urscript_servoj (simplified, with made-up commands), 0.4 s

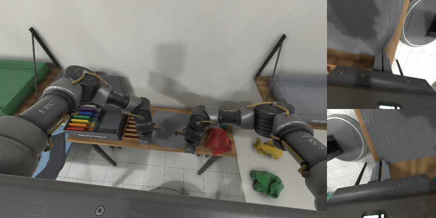R joints 61 13 -105 89 -67 -30 76, 417 -97 18, 4 0 -100, 100 -5 4, 6. L joints 72 12 -124 90 -52 -20 71, 437 123 19, 4 0 -100, -99 11 -4, 2. Torso joints 892. Base. Head 6 54. Camera 123 7 778, 58 6 -81, 10 -99 0
right: servoj([1.0637, 0.2306, -1.8261, 1.5479, -1.1642, -0.5258, 1.3314])
right: rq_move(242)
left: servoj([1.2603, 0.2028, -2.1647, 1.5662, -0.8989, -0.3447, 1.2426])
left: rq_move(251)
set_torso([0.892])
set_base([0.000, 0.000, 0.0000])
set_head([0.1004, 0.9512])

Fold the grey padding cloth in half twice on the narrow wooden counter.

right: servoj([1.0838, 0.2352, -1.8120, 1.5750, -1.1954, -0.5160, 1.3578])
right: rq_move(252)
left: servoj([1.2833, 0.2105, -2.1518, 1.5919, -0.9221, -0.3368, 1.2588])
left: rq_move(255)
